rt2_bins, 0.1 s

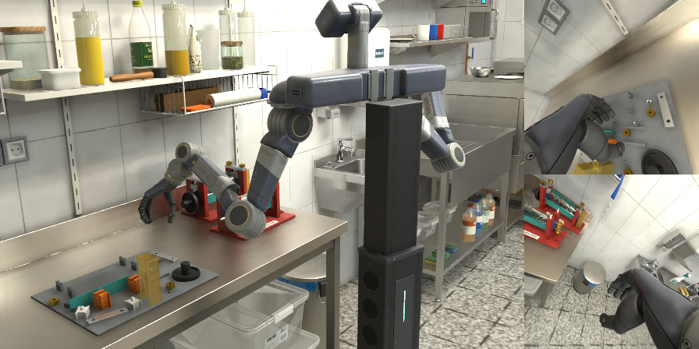R 281 -460 361, 0 0 -100, 100 0 0, 39, tips 15 20 125, 21 74 125, 4 75 126, -12 74 122, -28 76 109. L 395 493 189, -10 7 -99, -70 -71 2, 50, tips 15 -14 124, 21 -79 125, 4 -79 126, -12 -80 122, -27 -81 109. Base. Camera -1162 1144 768, 80 -54 -26, -56 -83 -3

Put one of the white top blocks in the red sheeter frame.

0 128 128 128 128 128 128 150 128 128 128 128 128 128 128 128 128 128 128 128 128 128 128 121 145 124 128 129 133 122 128 128 128 128 128 128 128 128 128 128 128 128 128 128 128 128 128 128
